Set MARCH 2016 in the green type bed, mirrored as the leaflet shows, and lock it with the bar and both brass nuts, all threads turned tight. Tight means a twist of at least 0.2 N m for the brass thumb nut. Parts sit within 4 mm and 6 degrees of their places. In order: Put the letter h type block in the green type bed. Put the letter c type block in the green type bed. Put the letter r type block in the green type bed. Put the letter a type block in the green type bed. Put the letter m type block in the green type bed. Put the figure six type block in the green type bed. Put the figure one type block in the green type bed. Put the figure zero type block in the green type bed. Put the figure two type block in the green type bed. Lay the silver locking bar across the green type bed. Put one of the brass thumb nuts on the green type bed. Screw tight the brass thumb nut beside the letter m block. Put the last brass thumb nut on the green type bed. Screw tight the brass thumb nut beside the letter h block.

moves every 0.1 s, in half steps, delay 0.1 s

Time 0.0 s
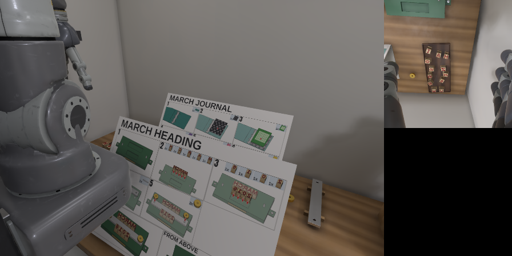C525 R401539420500600500414500551152t500408676i530590678m500590678r470590678e439436334

hold
R500496500
R500490500e500490500
R500480500e500478500
R500472500e500468503
R500462500e500462500
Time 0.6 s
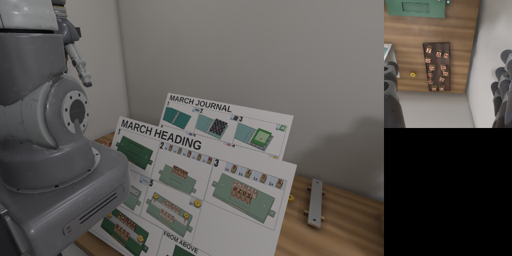C525 R401535420500600500414500551152t500408676i530590678m500590678r470590678e439434334

R500454500e500460497
R500450500e501460496
R501454498e501460498
R501458498e500460500
R500460500e500460500
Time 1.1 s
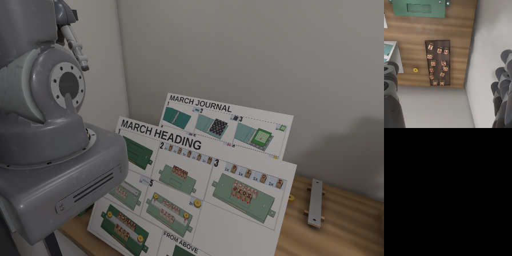C525 R401521420500600500414500551152t500408676i530590678m500590678r470590678e439421334

R500462500e499460502
R500460500e500460500
R500462500e500460500
R502460501e500460500
R500462500e500460500
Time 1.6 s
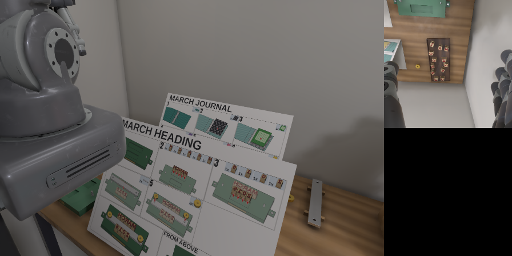C525 R401512420500600500414500551152t500408676i530590678m500590678r470590678e438412334

R501460498e500460500
R501462498e500460500
R500460500e500460500
R500460500e500460500
R500458500e500460500
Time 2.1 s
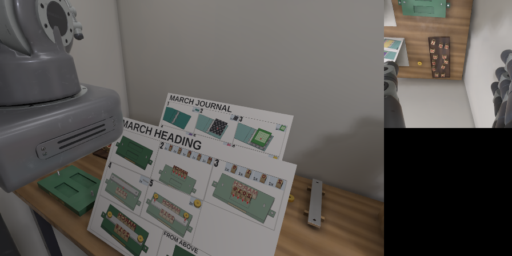C525 R401500420500600500414500551152t500408676i530590678m500590678r470590678e438401334

R500460500e500460500
R500460500e500460500
R500462500e500460500
R500462500e500460500
R500462500e500460500
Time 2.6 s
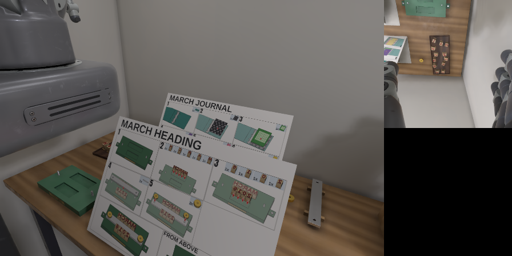C525 R401489420500600500414500551152t500408676i530590678m500590678r470590678e438390334

R500462500e502460501
R501468498e500460503
R501478498e500468503
R498490499e500484503
hold
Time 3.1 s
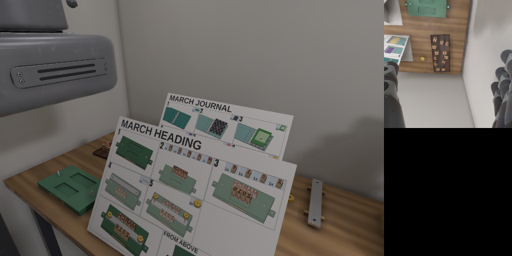C525 R401481419500600500414500551152t500408676i530590678m500590678r470590678e438379334

hold
hold
hold
hold
R502498501 B496500500
B483500500
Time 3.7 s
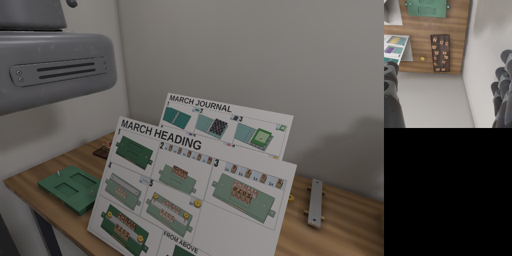C525 R401481420500600500414500551152t500408676i530590678m500590678r470590678e439379335

B468500500
B459500499
B460500499
B470500500
R505502507 B485500500
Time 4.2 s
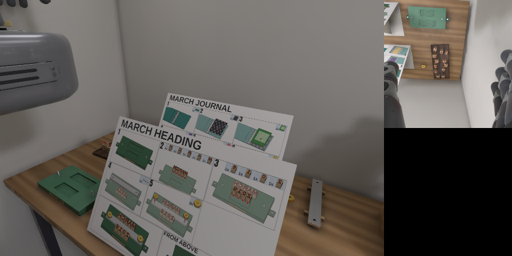C525 R391481403500600500414500551152t500408676i530590678m500590678r470590678e430379320

hold
hold
hold
hold
hold
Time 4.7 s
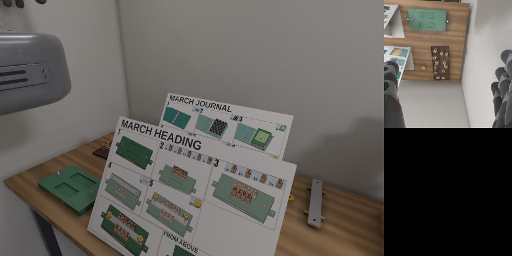C525 R391481402500600500414500551152t500408676i530590678m500590678r470590678e428379317

hold
hold
Ri500505498r500505498
Ri500516492r500516492
Ri500522488r500522488
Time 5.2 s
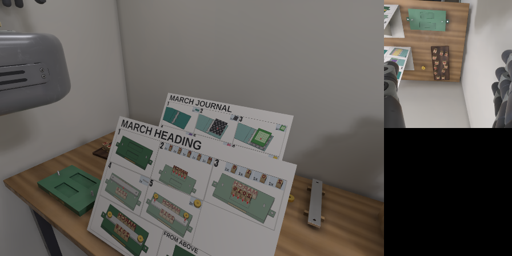C525 R390481402500600500414500551152t500408676i530593677m500590678r470593677e428379317

Ri500522486r500522486
Ri500516489r500516489
Ri500512491r500512491
Ri500508494r500508494
Ri500505496r500505496
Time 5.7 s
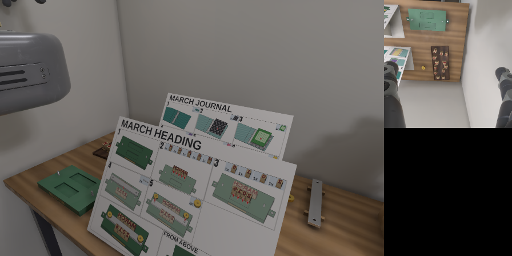C525 R390481402500600500414500551152t500407676i530621660m500590678r470621660e428379317

Rt500503500m500497500
R502502501500504500500t500512500m500489500
R505506504499510502500m500489500
R509514508497520503500t500510499m500490499
R514520512496530505500t500508499m500490499
R520528517495542506500t500507500m500489500
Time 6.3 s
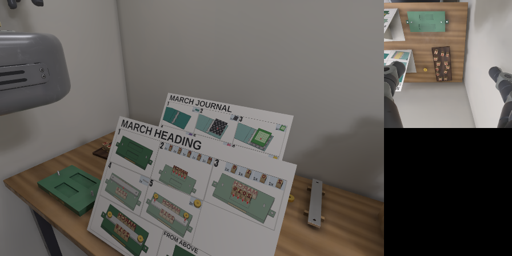C525 R391483403499600499419500558134t500419676i530625657m500577678r470625657e429379319

R523534519495552506500t500507500m500488500
R529542522495564509500t500507500m500495500
R535550527495574512500t500507500m500495500
R540558531498582514500t500508500m500496500
R541562532500590516500t500502500m500497500
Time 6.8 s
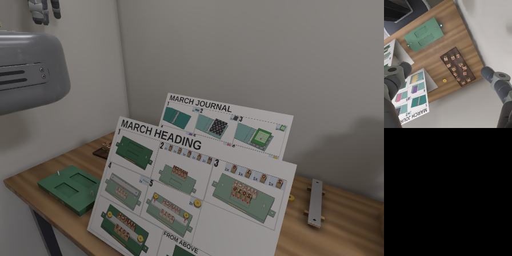C525 R398493409490599497462499592111t500430676i530625657m500564678r470625657e431380327

R542564530501596517500t500506501i500498502m500484500r500498502
R544564529507598516500t500502499i500499500m500499500r500499500
R542564530511598515500t500503499
R539562528512594513500t500502499i500502498r500502498
R533556525514584509500
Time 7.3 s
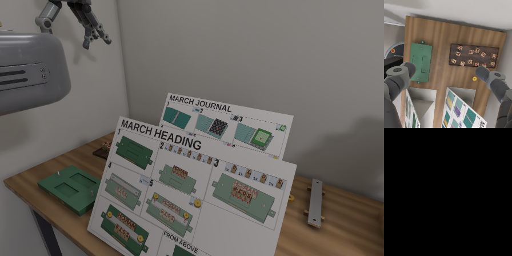C525 R410511418479597514550498586099t500436676i530621660m500558678r470621660e434382333

R530548523513574506500i500505496r500505496
R524542521512566505500i500504496r500504496
R518534515512552502500i500502498r500502498
R514526512510540501500
R511522509508534499500
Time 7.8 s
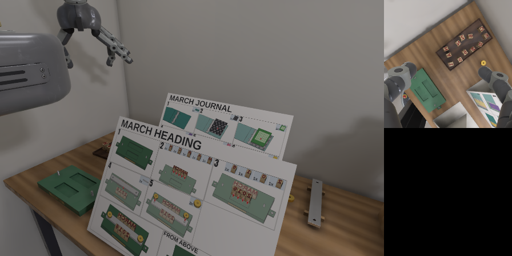C525 R418525425490593535594497535100t500437676i530625657m500560678r470625657e431383338

R511522509507532498500
R509522511506532500500
R509522511506532500500
R511522512507532498500
R511522512507532498500
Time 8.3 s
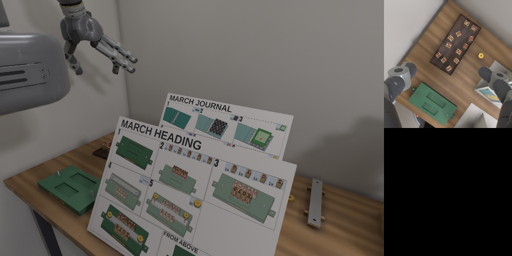C525 R421531428502591541600497503100t500437676i530625657m500560678r470625657e419386343

R511522512505532497500
R511522512505532497500
R512526513507538495500
R517532517507548495500
R515532520509548495500
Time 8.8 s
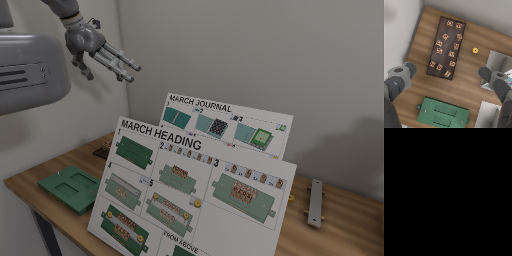C525 R425537431518589542595496470100t500437676i530625657m500560678r470625657e398394348

R511530517508542494500
R511522512504532495500
R508512506503520497500
R505508504503510497500
hold
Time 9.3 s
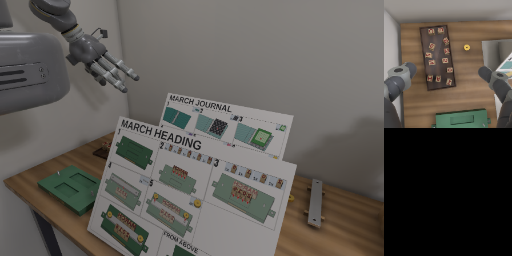C525 R429544435535586538579495438100t500437676i530625657m500560678r470625657e374411351

hold
R501500498500500500500
R501500498
hold
Rt500503500m500496500
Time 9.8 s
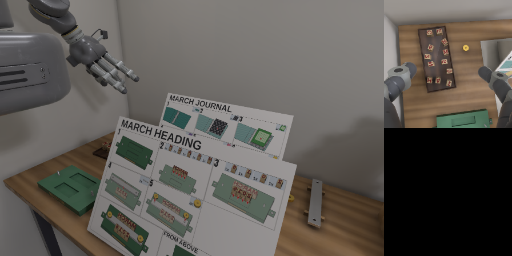C525 R429544435536585538578495437100t500437676i530625657m500560678r470625657e373412350

R497512500496492502500t500512500m500488500
R494526500492480504500m500488500
R493538502491470505500t500509500m500488500
R490546502488464505500t500505500m500488500
R487548503486462504500t500508500m500488500
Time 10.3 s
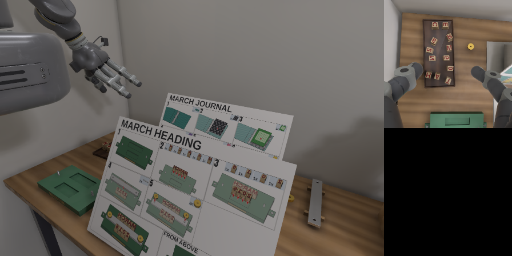C525 R427551436528588538587493451075t500448676i530625657m500546678r470625657e382409357

R485550503485460506500t500511500m500488500
R481558505483454504500t500512500m500488500
R482566506480448502500t500512500m500488500
R481570505477444502500t500512500m500494500
R474586507474432497500t500512500m500495500
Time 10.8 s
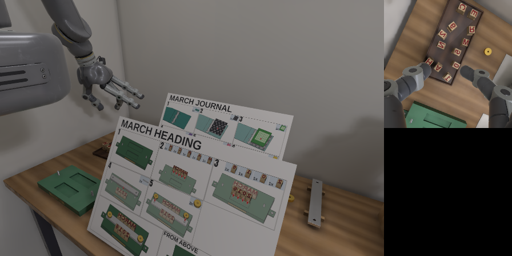C525 R422568437512594531599489495042t500462676i530625657m500528678r470625657e403411374

R468608510469416490500t500501500
R465614507469416487500t500506498i500496503m500486496r500496503
R468602507476424485500t500505500i500499500m500498500r500499500
R476574503485444487500t500504501i500501499r500501499
R484548500494466492500t500503501
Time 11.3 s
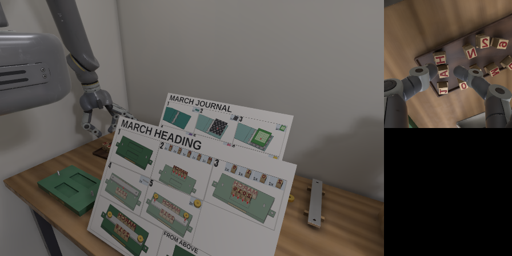C525 R413596439508599511575487565025t500472675i530623658m500520677r470623658e410434391

R493528499498484496500t500506498i500499502m500491497r500499502
R500516500t500502500i500500501m500501500r500500501
R502506501500500500500
hold
Ri500501499r500501499
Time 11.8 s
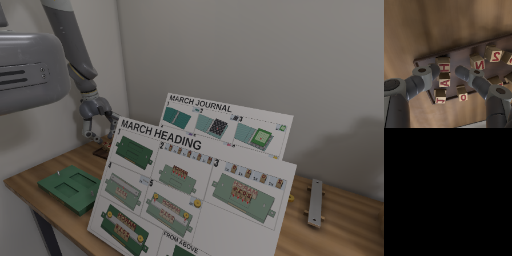C525 R412601439510599510567486573024t500475676i530624658m500522678r470624658e407441394

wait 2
R500502497
R501504493500502500500
R502510491
R501518496
R500522497
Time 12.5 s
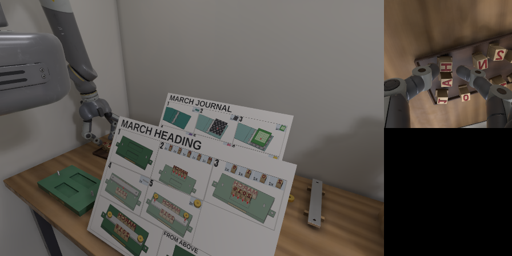C525 R412603437510599510568486572025t500475676i530623659m500523678r470623659e406442394

R500520500t500502500m500499500
R500514500t500505500m500496500
Rt500505500
Rt500505500m500496500
Rt500501499m500498499
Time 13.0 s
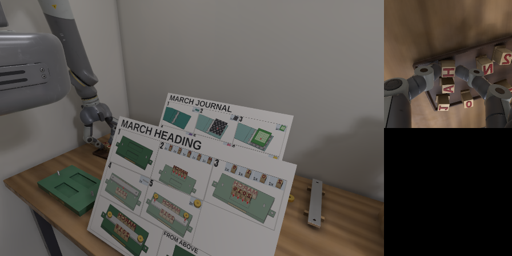C525 R412607437510599510568486572019t500478676i530623659m500521678r470623659e406446395

Rt500504498i500499500m500492497r500499500
Rt500508497i500495504m500487495r500495504
Rt500509497i500492506m500486495r500492506
Rt500510497i500493505r500493505
Ri500496503r500496503
Ri500499501r500499501
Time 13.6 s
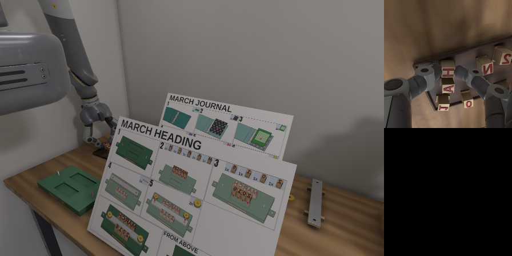C525 R412607437510599510568486572017t500479676i530610669m500519677r470610669e406446395

hold
hold
R500486500
R501466498
R500452497
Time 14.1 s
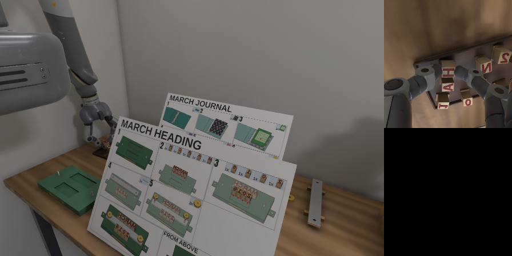C525 R412605438510599510568486572017t500479676i530609670m500519677r470609670e406445395

R501450496500496500500i500499501r500499500
R499464492500486500500
R499486486500474500500
R500498479500462500500r500495503
R499500473500452500500r500493504
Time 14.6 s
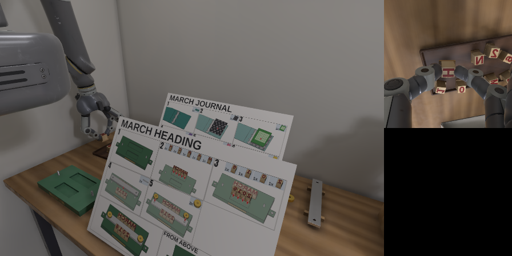C525 R412596435508599512556486581017t500479676i530606671m500519677r470607670e408435392

R499500467499438502500
R498500459499426502500
R500500453500416500500r500497501
R500500448500406500500
R497500445500400500500r500497501
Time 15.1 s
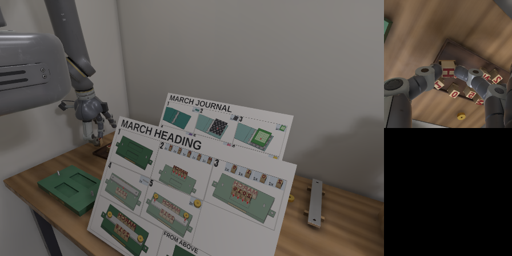C525 R411596424499599514491486599017t500479676i530606672m500519677r470599674e414431391

R497500445500398500500r500496502
R498500443498396499500e521494500
R497500445498396499500e517496501
R498500446499398502500e514498502
R497502448499398502500e507500501
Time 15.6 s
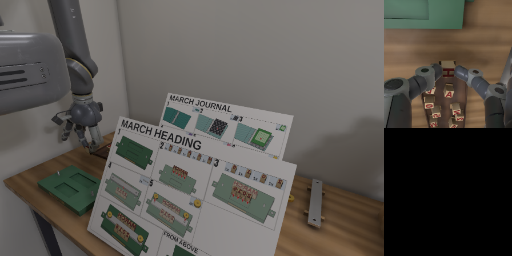C525 R410596409488599507411486544017t500479676i530606672m500519677r470595676e419429391

R497502445498398499500e491500498
R494500445500400500500e473500495
R494500448500406500500e464500493
R496502452498414499500
R497502461498428499500
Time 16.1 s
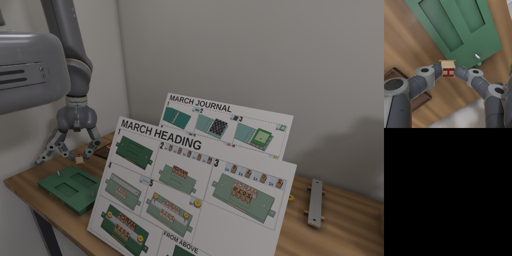C525 R409596394487599494413486453017t500479676i530606672m500519677r470595677e414429390

R497502466500440500500
R498500472500452500500
R498500480500462500500
R497508487501476498500
R499520492498488499500
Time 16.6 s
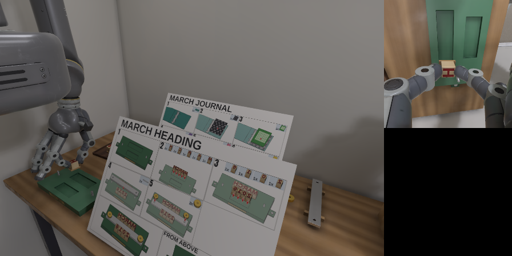C525 R408596386492599489446486417017t500479676i530606672m500519677r470595677e409429389

R501526496498496499500
R498526499
R500516500
hold
hold
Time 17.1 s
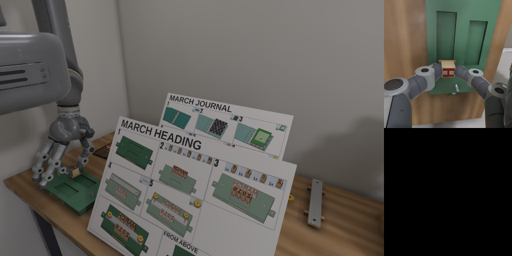C525 R408602385493599488449486415017t500479676i530606672m500519677r470595677e411434392

R499502502502498501500
R499504504
R500504506
R499504504
R499506502
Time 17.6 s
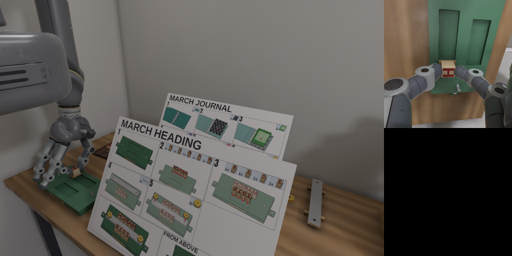C525 R408603386493599488450486415017t500479676i530606672m500519677r470595677e414435393

R499508502
R499510502
R497508500
R497504500500498500500
hold
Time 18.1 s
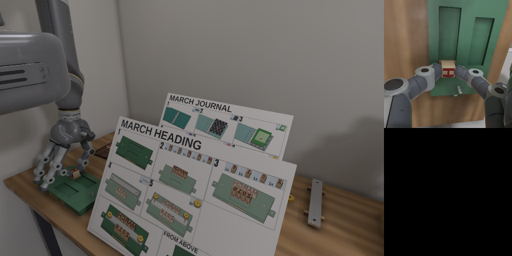C525 R407605387493599488450486415017t500479676i530606672m500519677r470595677e414437394

hold
Rt500507497m500490497
Rt500502499i500501500m500497499
Rt500499500m500501500
Rt500498500m500502500
